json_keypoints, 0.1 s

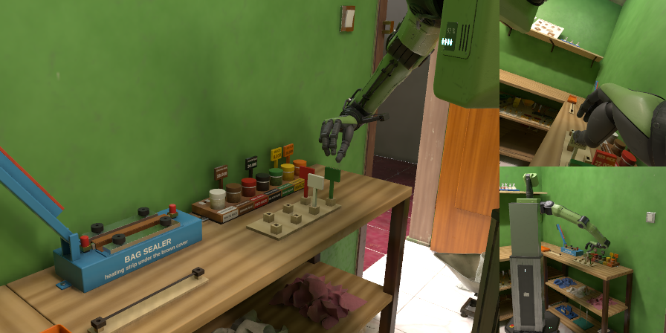R 139 -514 964, 30 58 -76, 68 43 59, 25, tips 15 27 124, 24 67 125, 6 67 125, -10 40 66. Base. Camera 504 679 1320, -11 -95 -30, -99 11 1
{"arm": {"points": [103.4, -583.3, 1055.0, 124.3, -523.5, 950.7, 154.6, -504.5, 977.1], "thumb": [14.7, 27.0, 124.0], "index": [23.8, 66.6, 125.4], "middle": [6.3, 66.7, 125.1], "ring": [-9.9, 40.3, 65.7]}, "base": [0.0, 0.0, 0.000]}

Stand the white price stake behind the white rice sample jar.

{"arm": {"points": [102.2, -583.5, 1054.8, 123.2, -523.9, 950.4, 153.7, -504.9, 976.9], "thumb": [14.5, 26.7, 124.8], "middle": [6.4, 66.4, 125.3], "ring": [-9.8, 40.3, 65.8]}, "base": [0.0, 0.0, 0.063]}
